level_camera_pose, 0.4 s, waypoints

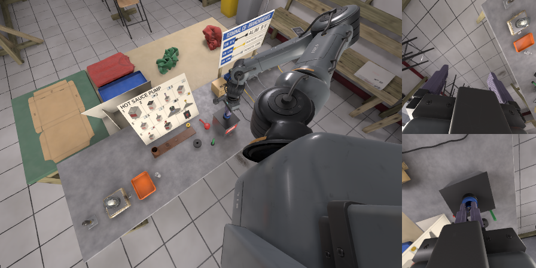R 159 721 465, 0 100 0, 42 0 -91, 12. L -326 435 -362, 0 100 0, 19 0 98, 94. Base. Head -79 66. Camera 1718, 0 91 41, 100 0 0
R540680366500600500542500409012 L418609160500600500519500598094 B500500500 E500500

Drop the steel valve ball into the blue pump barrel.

R540682366500600500542500409000
